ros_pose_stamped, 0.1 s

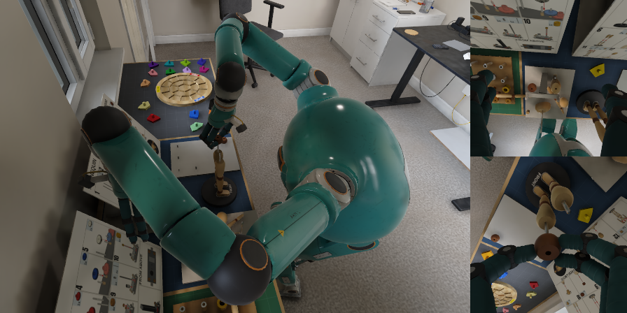R 378 33 244, 18 -6 -98, 52 86 4, 20, tips 0 -21 130, 12 18 131, -12 14 130. L 499 322 289, 0 0 -100, 36 -93 0, 126, tips 0 75 145, 12 -74 147, -12 -74 147. Base. Camera 258 621 822, 7 -68 -73, -99 -14 4
right_pose: {position: {x: 0.3777, y: 0.0328, z: 0.2441}, orientation: {x: 0.268, y: 0.959, z: -0.004, w: 0.093}}
right_gripper: {position: 0.0199}
right_thumb: {thumb_x: 0.0000, thumb_y: -0.0211, thumb_z: 0.1296}
right_index: {index_x: 0.0115, index_y: 0.0182, index_z: 0.1308}
right_middle: {middle_x: -0.0115, middle_y: 0.0136, middle_z: 0.1296}
left_pose: {position: {x: 0.4993, y: 0.3220, z: 0.2890}, orientation: {x: -0.983, y: -0.182, z: -0.001, w: 0.001}}
left_gripper: {position: 0.1261}
left_thumb: {thumb_x: 0.0000, thumb_y: 0.0751, thumb_z: 0.1454}
left_index: {index_x: 0.0115, index_y: -0.0740, index_z: 0.1465}
left_middle: {middle_x: -0.0115, middle_y: -0.0741, middle_z: 0.1465}
base: {forward: 0.0000, left: 0.0000, turn_left: 0.000}

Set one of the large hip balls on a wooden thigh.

right_pose: {position: {x: 0.3777, y: 0.0328, z: 0.2371}, orientation: {x: 0.269, y: 0.959, z: -0.004, w: 0.092}}
right_gripper: {position: 0.0050}
right_thumb: {thumb_x: 0.0000, thumb_y: -0.0178, thumb_z: 0.1283}
right_index: {index_x: 0.0115, index_y: 0.0133, index_z: 0.1289}
right_middle: {middle_x: -0.0115, middle_y: 0.0124, middle_z: 0.1291}
base: {forward: -0.0003, left: 0.0001, turn_left: 0.000}
